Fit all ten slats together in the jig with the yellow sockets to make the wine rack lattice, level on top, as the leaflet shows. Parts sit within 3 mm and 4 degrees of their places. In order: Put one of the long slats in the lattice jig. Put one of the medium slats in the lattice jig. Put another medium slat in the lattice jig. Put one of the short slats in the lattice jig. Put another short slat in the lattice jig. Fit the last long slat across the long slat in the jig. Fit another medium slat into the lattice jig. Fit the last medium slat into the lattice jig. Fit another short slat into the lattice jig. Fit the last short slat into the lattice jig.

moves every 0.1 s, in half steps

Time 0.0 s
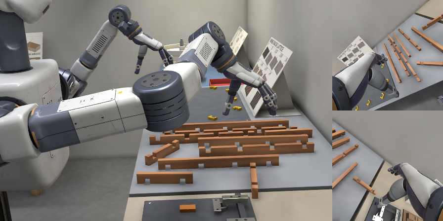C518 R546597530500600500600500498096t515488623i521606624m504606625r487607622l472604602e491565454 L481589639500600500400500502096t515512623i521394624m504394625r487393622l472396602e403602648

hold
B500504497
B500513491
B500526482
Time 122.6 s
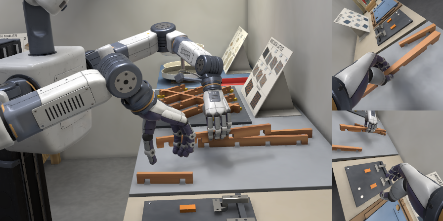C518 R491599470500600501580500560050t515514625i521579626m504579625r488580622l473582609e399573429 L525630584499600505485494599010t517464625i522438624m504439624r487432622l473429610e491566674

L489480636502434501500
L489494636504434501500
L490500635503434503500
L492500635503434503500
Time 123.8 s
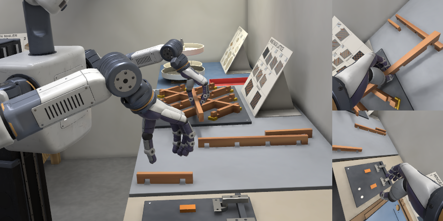C518 R491599471500600500580500560050t515514625i521579626m504579625r488580622l473582609e399573429 L518629667490599498401490502010t517464625i522438624m504439624r487432622l473429610e428598703

L490500639501434503500e457518495
L491502637501434504500e470512495
L489504636501436504500e480506497
L490506622501442503500e488504498
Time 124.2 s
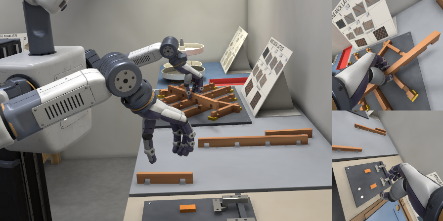C518 R491599471500600500580500560050t515514625i521579626m504579625r488580622l473582609e399573429 L516629693490599492410488458010t517464625i522438624m504439624r487432622l473429610e421602702

L493510604503450503500e494500500
L496518577503464503500
L497522554502476501500
L498520529502486501500
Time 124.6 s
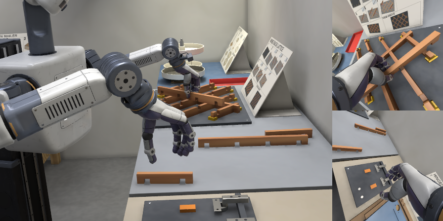C518 R491599471500600500580500560050t515514625i521579626m504579625r488580622l473582609e399573429 L515633707491599490422487439010t517464625i522438624m504439624r487432622l473429610e419602702

L500514511
hold
hold
L500498500
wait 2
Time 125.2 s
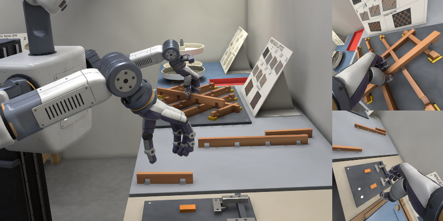C518 R491599471500600500580500560050t515514625i521579626m504579625r488580622l473582609e399573429 L515634708491599491424487437010t517464625i522438624m504439624r487432622l473429610e419602702

L500500500500502500500
L498504499501504498500
L498506499503506499500
L496506499503506499500
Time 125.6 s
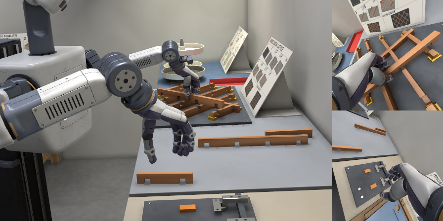C518 R491599471500600500580500560050t515514625i521579626m504579625r488580622l473582609e399573429 L515635708491599492422488439010t517464625i522438624m504439624r487432622l473429610e418602702

L498504499
L498508499
L500510500
L500512500
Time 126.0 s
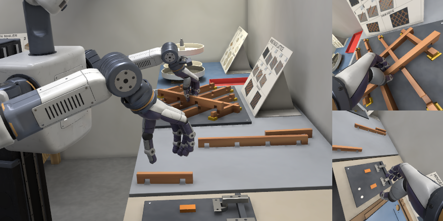C518 R491599471500600500580500560050t515514625i521579626m504579625r488580622l473582609e399573429 L515637708491599492421489440010t517464625i522438624m504439624r487432622l473429610e418603701

L500510500
L500510500
L500510500e499508497
L500510500
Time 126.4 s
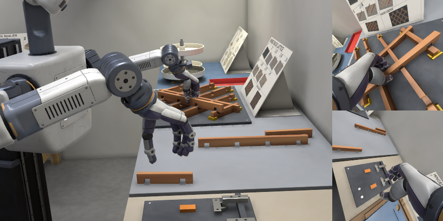C518 R491599471500600500580500560050t515514625i521579626m504579625r488580622l473582609e399573429 L514639708491599492421489440010t517464625i522438624m504440624r487432622l473429610e417603701

L500510500
L500510500
L500512500
L500512500
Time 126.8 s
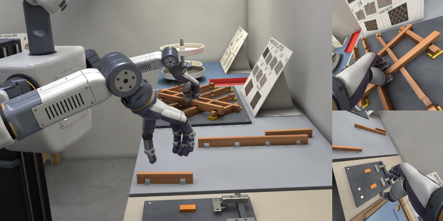C518 R491599471500600500580500560050t515514625i521579626m504579625r488580622l473582609e399573429 L515642708491599492421488440010t517464625i522438624m504440624r487432622l473429610e417604701

L500510500
L500510500
L500510500
L500510500
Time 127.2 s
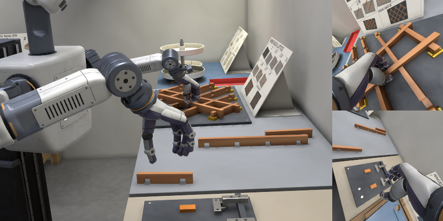C518 R491599471500600500580500560050t515514625i521579626m504579625r488580622l473582609e399573429 L515644708491599492421489440010t517464625i522438624m504440624r487432622l473429610e417604701

L500510500
L500512500
L500512500
L500512500
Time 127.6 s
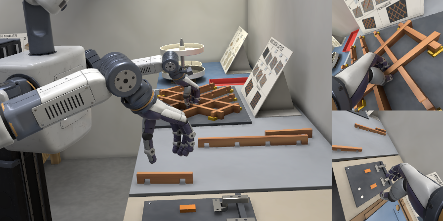C518 R491599471500600500580500560050t515514625i521579626m504579625r488580622l473582609e399573429 L515646708491599492421489440010t517464625i522438624m504440624r487432622l473429610e416604701

L500508500
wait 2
Lt501482494i499508497m500508497
Lt500494498i500503499m500503499
Lt500501500i500499500m500499500r500499500l500499500
Lt500503500i500497500m500497500r500496500l500496500
Lt500505500i500495500m500495500r500494500l500494500
